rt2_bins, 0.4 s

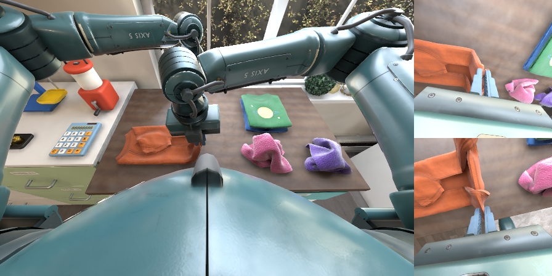R 321 19 917, 13 -8 -99, 1 -100 9, 9. L 479 24 915, -7 -9 -99, 2 -100 9, 7. Base. Head 0 54. Camera 101 -2 1238, 58 0 -81, 0 -100 0

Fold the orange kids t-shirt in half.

0 128 128 128 128 128 128 237 128 128 128 128 128 128 237 127 161 128 128 128
